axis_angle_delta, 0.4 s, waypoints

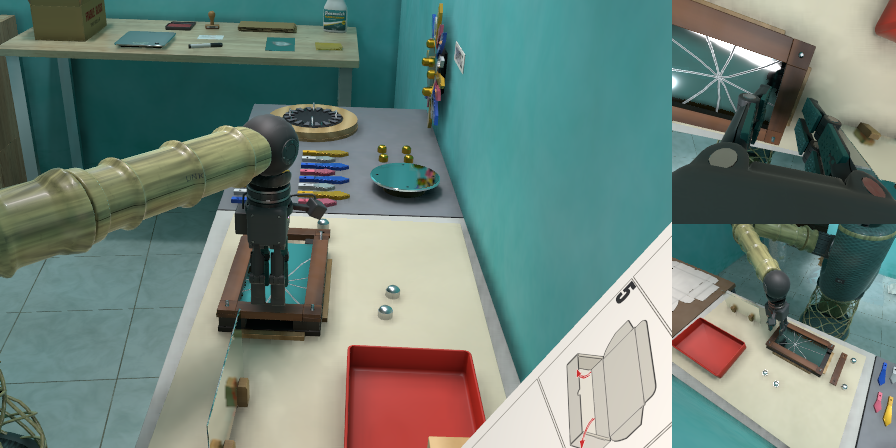R 764 -133 98, 0 0 -100, -1 -100 0, 44. Base. Camera 866 -1094 694, 0 89 -45, 100 2 3

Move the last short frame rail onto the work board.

position: 0.0 0.0 -3.3; rotation: -0.18 0.00 -0.98 0.5
base: 0.0 0.0 0.0
